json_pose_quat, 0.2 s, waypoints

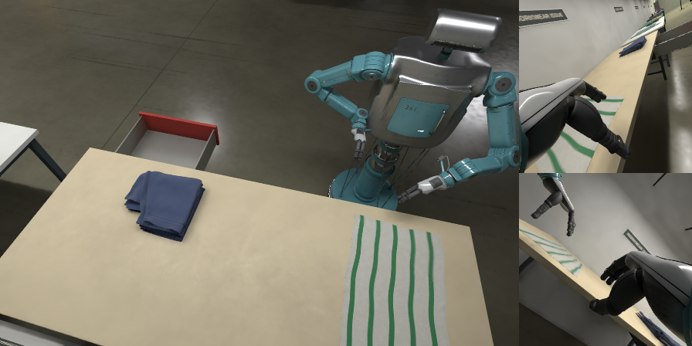R 283 -210 902, 71 0 -71, 71 0 71, 44, tips 16 17 124, 21 76 126, 4 76 126. L 464 5 933, 1 -38 -93, -67 68 -28, 96, tips 15 13 123, 21 -101 126, 4 -106 125. Base. Camera 1261 -431 1951, -58 -15 -80, -26 97 1
{"right": {"position": [0.283, -0.210, 0.902], "rotation": [0.271, 0.655, 0.652, 0.270], "gripper": 0.044, "thumb": [0.016, 0.017, 0.124], "index": [0.021, 0.076, 0.126], "middle": [0.004, 0.076, 0.126]}, "left": {"position": [0.464, 0.005, 0.933], "rotation": [0.065, 0.355, -0.915, 0.180], "gripper": 0.096, "thumb": [0.015, 0.013, 0.123], "index": [0.021, -0.101, 0.126], "middle": [0.004, -0.106, 0.125]}, "base": [0.000, 0.000, 0.000]}

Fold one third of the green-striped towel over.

{"right": {"position": [0.283, -0.210, 0.901], "gripper": 0.045, "middle": [0.004, 0.076, 0.125]}, "left": {"position": [0.498, 0.051, 0.921], "rotation": [0.051, 0.481, -0.872, 0.081], "index": [0.021, -0.106, 0.124]}}
